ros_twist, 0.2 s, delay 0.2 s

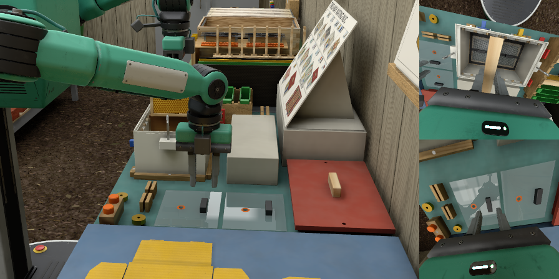R 556 -379 851, -1 0 -100, 100 -1 -1, 34. L 467 -120 988, 0 0 -100, 0 100 0, 24. Base. Camera 649 -1402 1344, -7 93 -36, 100 8 0

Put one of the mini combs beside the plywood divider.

right_twist: {linear: {x: 0.000, y: 0.000, z: 0.000}, angular: {x: 0.00, y: 0.00, z: 0.00}}
right_gripper: {position: 0.034}
left_twist: {linear: {x: -0.011, y: 0.001, z: -0.098}, angular: {x: 0.00, y: -0.09, z: 0.00}}
left_gripper: {position: 0.018}
cmd_vel: {linear: {x: 0.000, y: 0.000}, angular: {z: 0.00}}
